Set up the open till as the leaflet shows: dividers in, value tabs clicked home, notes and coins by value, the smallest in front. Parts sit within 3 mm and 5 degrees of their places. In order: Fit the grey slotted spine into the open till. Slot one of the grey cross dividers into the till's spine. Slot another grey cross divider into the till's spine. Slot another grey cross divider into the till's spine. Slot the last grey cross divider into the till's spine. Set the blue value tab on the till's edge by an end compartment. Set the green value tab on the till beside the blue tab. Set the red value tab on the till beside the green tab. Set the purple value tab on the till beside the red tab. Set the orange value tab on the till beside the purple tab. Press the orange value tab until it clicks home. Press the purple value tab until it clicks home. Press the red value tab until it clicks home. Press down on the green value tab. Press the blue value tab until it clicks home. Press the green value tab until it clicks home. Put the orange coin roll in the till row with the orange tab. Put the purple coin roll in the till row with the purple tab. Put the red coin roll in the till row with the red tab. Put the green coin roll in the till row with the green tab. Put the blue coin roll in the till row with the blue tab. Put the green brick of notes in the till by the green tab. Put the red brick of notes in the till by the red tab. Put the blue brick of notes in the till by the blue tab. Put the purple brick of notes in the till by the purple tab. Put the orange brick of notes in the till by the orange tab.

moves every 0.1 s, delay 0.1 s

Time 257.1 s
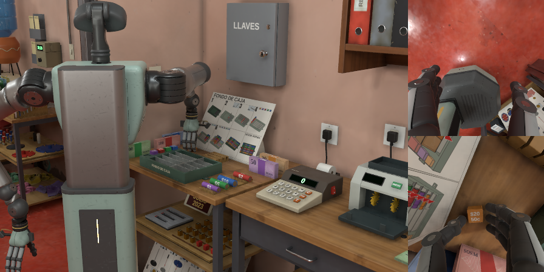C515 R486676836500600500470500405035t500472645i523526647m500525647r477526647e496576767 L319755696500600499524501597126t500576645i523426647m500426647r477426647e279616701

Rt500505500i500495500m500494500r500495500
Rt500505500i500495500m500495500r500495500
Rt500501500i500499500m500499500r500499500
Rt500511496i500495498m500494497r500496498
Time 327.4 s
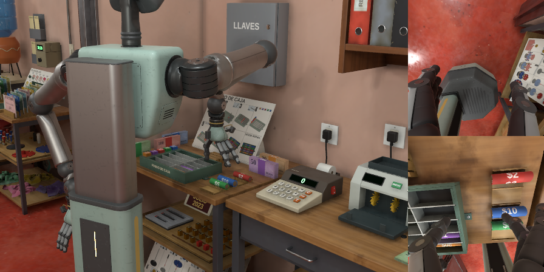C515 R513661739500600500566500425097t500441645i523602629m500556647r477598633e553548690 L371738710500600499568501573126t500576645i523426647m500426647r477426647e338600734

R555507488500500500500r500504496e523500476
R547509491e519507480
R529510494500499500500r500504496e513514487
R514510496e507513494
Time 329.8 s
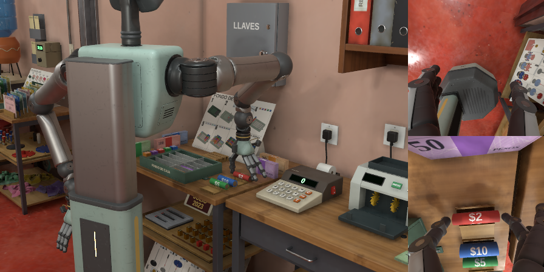C515 R541674733500600500565500424097t500442645i523602629m500556647r477597634e565557679 L371738710500600499568501573126t500576645i523426647m500426647r477426647e338600734

hold
Rt500504500m500498500r500504496
R500499499t500507500m500494500
Rt500510500m500491500
Rt500510500m500489500
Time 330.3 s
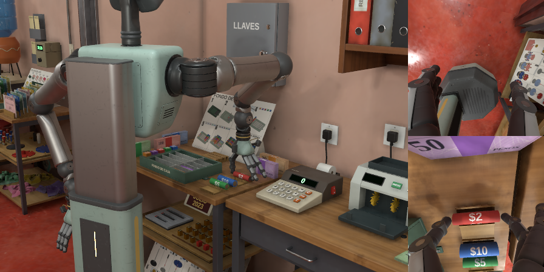C515 R540674733500600500565500424095t500443645i523602629m500556647r477600632e565557679 L371738710500600499568501573126t500576645i523426647m500426647r477426647e338600734

R500499499m500498500
Rt500506501i500498502m500485500r500503498
Rt500517500i500495504m500467496r500500499
R500498499t500528497i500494505m500452489r500496503
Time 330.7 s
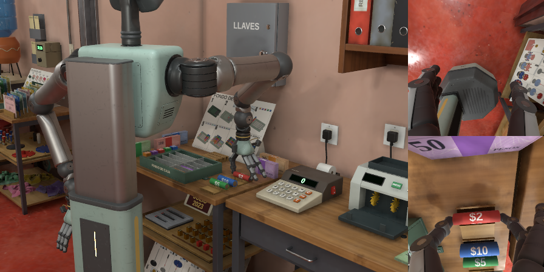C515 R540674734500600500565500424083t500449645i523602630m500550647r477599632e565557679 L371738710500600499568501573126t500576645i523426647m500426647r477426647e338600734

R500493499i500494505r500494505
R499486499t500534495i500494505m500453487r500494505
R490476502i500493505r500493505
R479469506t500533495i500493504
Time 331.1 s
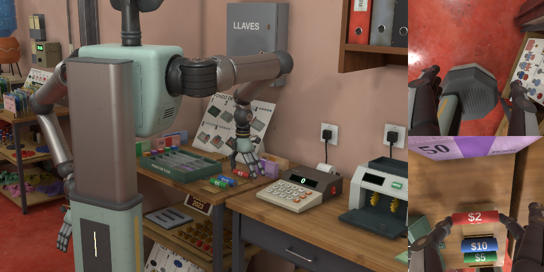C515 R540670734500600500565500424081t500449645i523594636m500547647r477593637e565555679 L371738710500600499568501573126t500576645i523426647m500426647r477426647e338600734

R465471511i500493504r500495503
R454480515i500493504r500494503
R448488517i500493504r500494503e469496530
R447492517500499500500i500493504r500494503
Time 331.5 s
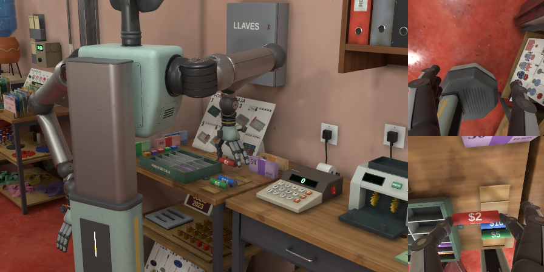C515 R523660740500600500565500424081t500449645i523586641m500548647r477586641e560550685 L371738710500600499568501573126t500576645i523426647m500426647r477426647e338600734

R446495517i500493503r500494503
R448497516
R453501514r500496502
R462503512
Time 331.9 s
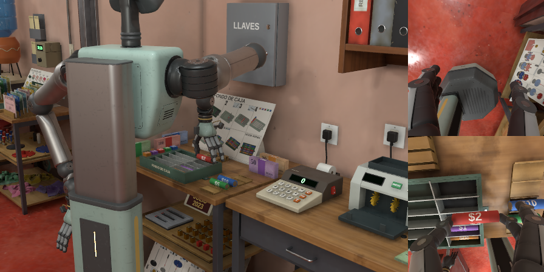C515 R499658748500600500566500425081t500449645i523578644m500548647r477580644e544551697 L370738710500600499568501573126t500576645i523426647m500426647r477426647e338600734

R478506507
R491507502
R499504500
hold
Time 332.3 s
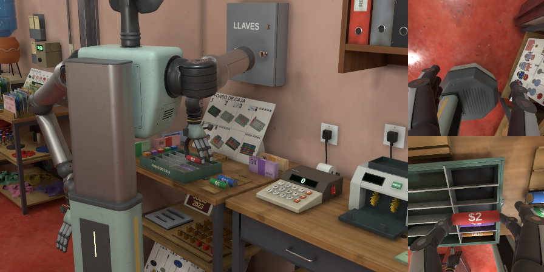C515 R491661751500600500566500425081t500449645i523578645m500548647r477578645e535554703 L370738710500600499568501573126t500576645i523426647m500426647r477426647e338600734

R500499498
hold
hold
hold
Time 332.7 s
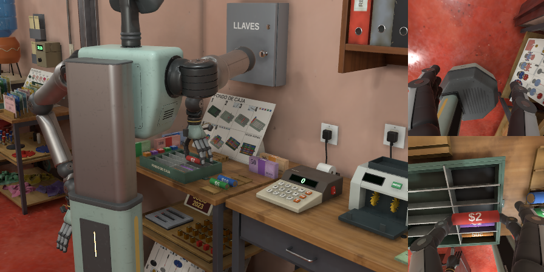C515 R491662750500600500566500425081t500449645i523578645m500548647r477578645e535554703 L371738710500600499568501573126t500576645i523426647m500426647r477426647e338600734

hold
R501503498
R501507498501501500500
R500508499
R501505499
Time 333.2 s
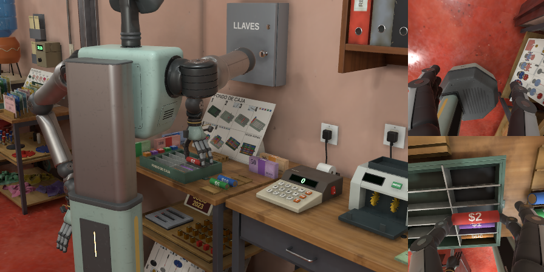C515 R491663750500600500565500424081t500449645i523578645m500548647r477578645e535556703 L371738710500600499568501573126t500576645i523426647m500426647r477426647e338600734

R501502499
hold
hold
hold
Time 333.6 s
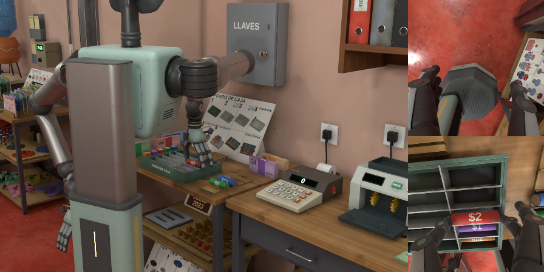C515 R491665750500600501565500424081t500449645i523578645m500548647r477578645e535557703 L371738710500600499568501573126t500576645i523426647m500426647r477426647e338600734

R500499498t500516499m500475497
Rt500499500m500500501
Rm500501500
hold
Rt500499500m500499500
Rt500497500i500506497m500503500r500506497
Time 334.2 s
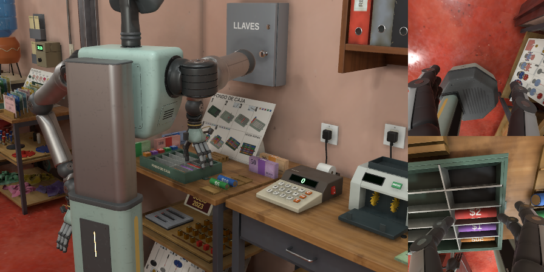C515 R491665750500600501565501424084t500448645i523578645m500549647r477578645e535557703 L371738710500600499568501573126t500576645i523426647m500426647r477426647e338600734

R500498499t500494500i500512494m500507500r500514492
R500495499i500518490r500516491
R500493499i500514491r500515490
R501492499t500499500i500511492r500511492
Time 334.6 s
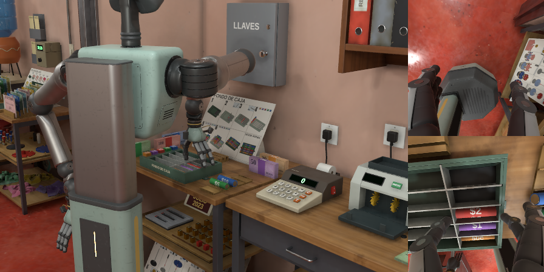C515 R491664750500600501565501424094t500443645i523592637m500555647r477593637e535556703 L371738710500600499568501573126t500576645i523426647m500426647r477426647e338600734

R501494499i500508494r500505496
Rr500504497
Ri500503497r500504497
Ri500501499
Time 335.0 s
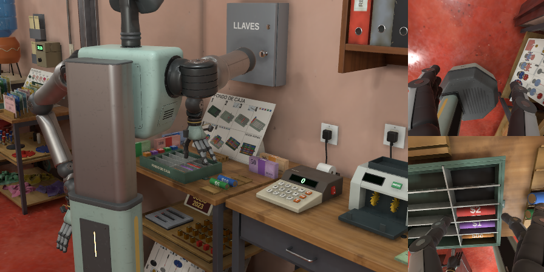C515 R491662751500600501565501424096t500442645i523602630m500556647r477600632e536555703 L371738710500600499568501573126t500576645i523426647m500426647r477426647e338600734

R500499498t500499500
hold
hold
hold
R506493490m500501500
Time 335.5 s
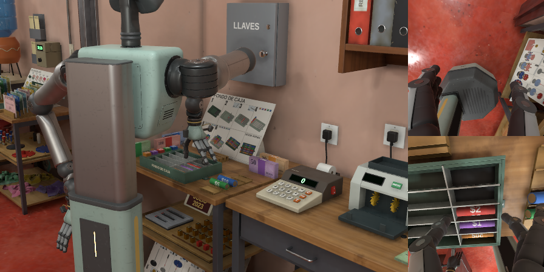C515 R491662750500600501565500424096t500442645i523603629m500556647r477602630e536555703 L371738710500600499568501573126t500576645i523426647m500426647r477426647e338600734

R513489479
R523493465
R531498452e538492474
R535502446
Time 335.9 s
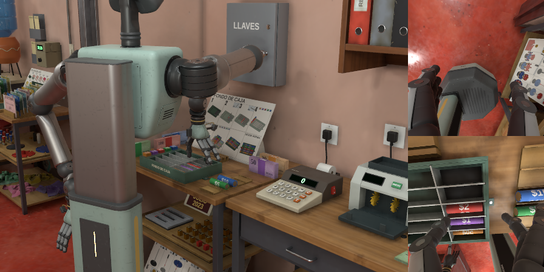C515 R496660742500600501565501424097t500442645i523603629m500556647r477602629e544552697 L370738710500600499568501573126t500576645i523426647m500426647r477426647e338600734

R535505446499500500500
R532509450
R526510458
R516511472
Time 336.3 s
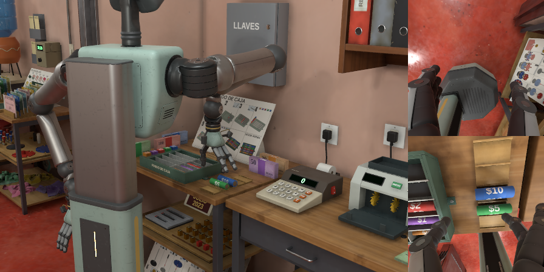C515 R511662720500600501565500424097t500442645i523603629m500557647r477602629e562551682 L371738710500600499568501573126t500576645i523426647m500426647r477426647e338600734

R508510486
R503506495
R501502499
hold
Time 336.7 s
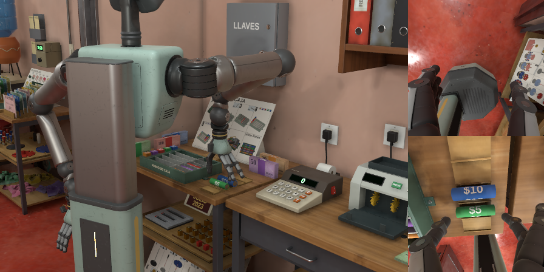C515 R516666712500600500565500424097t500442645i523603629m500557647r477602629e567554677 L371738710500600499568501573126t500576645i523426647m500426647r477426647e338600734

hold
hold
hold
hold
R499507498500500501500
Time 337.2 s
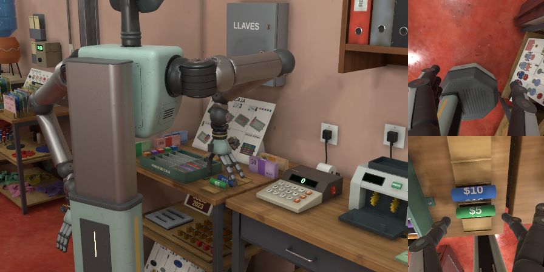C515 R516666712501600500565500424097t500442645i523603629m500557647r477602629e567554677 L371738710500600499568501573126t500576645i523426647m500426647r477426647e338600734

R499514498
R500515498
R500513498
R500508499
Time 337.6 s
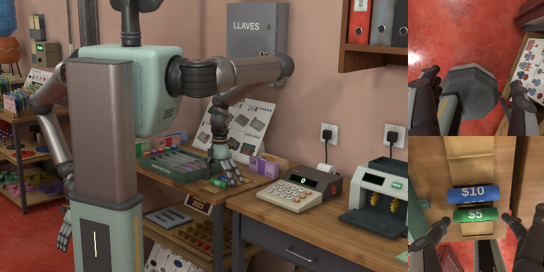C515 R516672712500600500565500424097t500442645i523603629m500557647r477602629e566557677 L371738710500600499568501573126t500576645i523426647m500426647r477426647e338600734

hold
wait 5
R500499498t500504500m500498500
Rt500507500m500494500
Rt500510500m500491500
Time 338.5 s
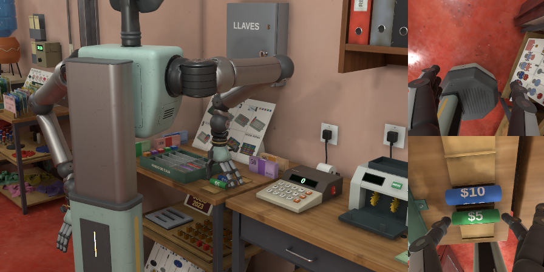C515 R516673712500600500565500424095t500443645i523603629m500556647r477602629e566559678 L371738710500600499568501573126t500576645i523426647m500426647r477426647e338600734

R500499499t500510500m500489500
Rt500501500m500501500
Rt500507501i500497502m500484500r500498502
Rt500519499i500494505m500466495r500494505
R500498499t500529497i500494505m500453490
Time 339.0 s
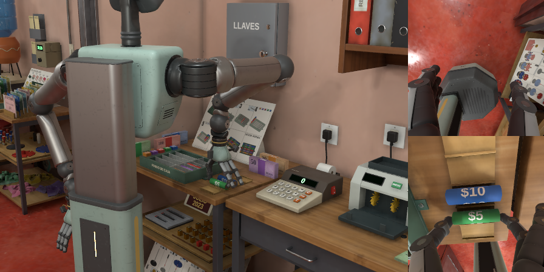C515 R515673712500600500565500424086t500448645i523602629m500551647r477602629e566559678 L371738710500600499568501573126t500576645i523426647m500426647r477426647e338600734

R500492499i500494505m500456490r500494505
R499484502t500534495i500494505m500453488r500494505e498486502
R495474514i500493505r500493505
R489466528t500533495i500493504m500453487
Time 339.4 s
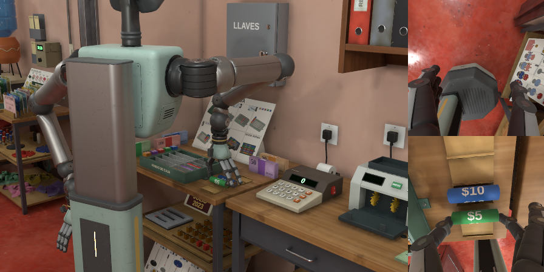C515 R515670712500600500565500424081t500449645i523595636m500547647r477595635e566556678 L371738710500600499568501573126t500576645i523426647m500426647r477426647e338600734

R483472542i500493504r500496503
R479482553500499500500t500532495i500493504r500495503
R477490558i500493504
R477494559i500493504r500498501
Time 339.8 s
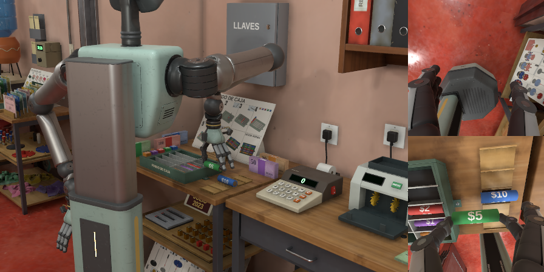C515 R510660726499600500565500424081t500449645i523587640m500548647r477590639e557550687 L371738710500600499568501573126t500576645i523426647m500426647r477426647e338600734

R479499552501500499500r500498501
R482502544i500496502r500497501
R489506528
R496508511r500497502
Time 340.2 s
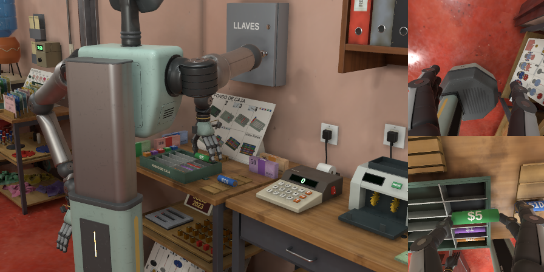C515 R499659753500600499566499425081t500449645i523580645m500547647r477585642e539552701 L371738710500600499568501573126t500576645i523426647m500426647r477426647e338600734

R500505501r500496502
hold
Rr500499500
R501499499r500499500
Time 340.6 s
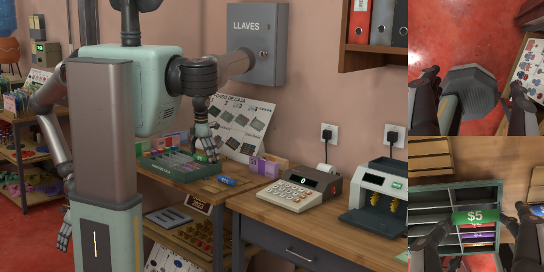C515 R498662757500600500566500425081t500449645i523578645m500548647r477581644e536555703 L371738710500600499568501573126t500576645i523426647m500426647r477426647e338600734

Rr500498500
hold
hold
R500503499
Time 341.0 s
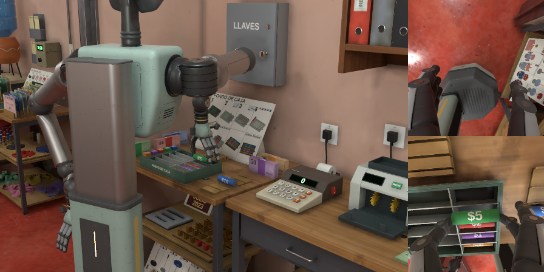C515 R498662757500600500566500425081t500449645i523578645m500547647r477578645e536555703 L371738710500600499568501573126t500576645i523426647m500426647r477426647e338600734

R501507500
R501507499
R500505499500500500500
hold
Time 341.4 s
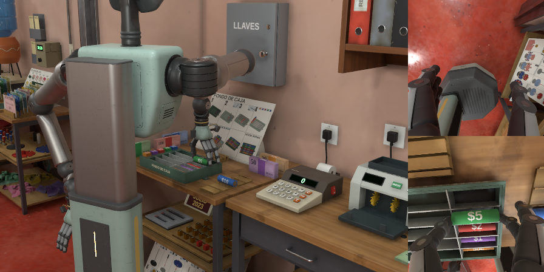C515 R498665757500600500566500425081t500449645i523578645m500547647r477577645e535556703 L371738710500600499568501573126t500576645i523426647m500426647r477426647e338600734

hold
hold
R500499499t500517499m500475497
Rt500501500m500500501
Rt500499500m500501500
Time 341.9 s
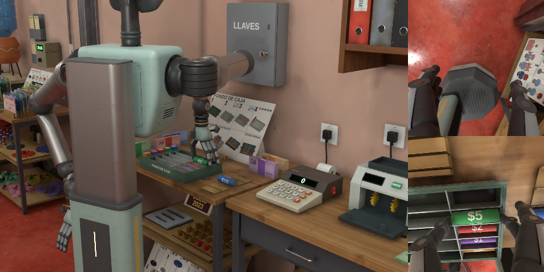C515 R498665757500600500566500425081t500449645i523578645m500548647r477577645e535557703 L371738710500600499568501573126t500576645i523426647m500426647r477426647e338600734

hold
Rt500499500m500499500
R501499498t500495500i500509495m500505500r500509496
R501498498t500494500i500514492m500507500r500516491
